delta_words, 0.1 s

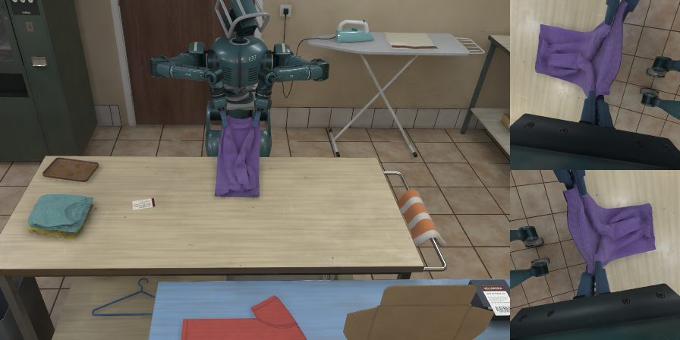R -96 1010 1705, 22 96 -20, 5 -21 -98, 4. L 34 1010 1710, -20 96 -21, -4 21 98, 3. Base. Camera 2050, 2 59 81, 100 -3 0

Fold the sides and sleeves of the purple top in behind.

R away 2 tipaway 0 close 4 L away 1 tipaway 0 close 3 B501500500
